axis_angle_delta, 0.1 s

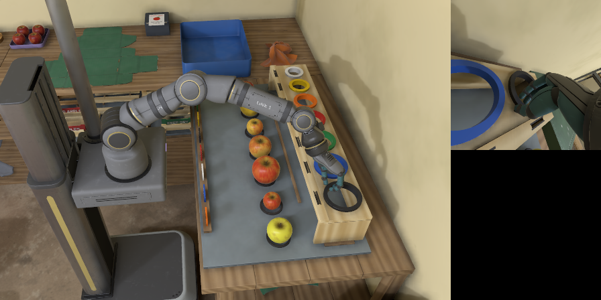R 659 -198 138, 3 -7 -100, 64 -77 7, 13, tips 13 25 105, 18 51 105, 3 50 106. Base. Camera 279 -925 1028, 7 71 -70, 99 -10 0

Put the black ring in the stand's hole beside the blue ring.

position: -1.6 -0.3 2.2; rotation: 0.07 0.07 1.00 3.3; gripper: 2.5; thumb: -0.1 -0.6 0.0; index: 0.0 0.6 0.0; middle: 0.0 0.6 0.0
base: 0.0 0.0 0.0
